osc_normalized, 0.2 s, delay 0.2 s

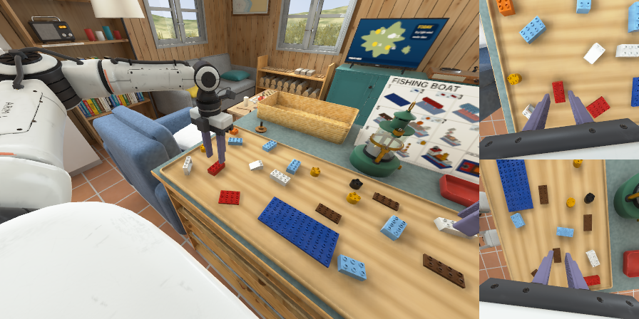R 514 -207 149, 0 0 -100, 94 -33 0, 30. L 437 376 70, 0 0 -100, 3 -100 0, 46. Base. Camera 138 50 432, 61 45 -65, 59 -80 0

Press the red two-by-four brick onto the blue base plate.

[0.072, -0.136, -0.056, 0.002, 0.004, -0.238, 0.53, 0.000, 0.000, 0.000, 0.000, 0.000, 0.000, 0.28, 0.000, 0.000, 0.000]
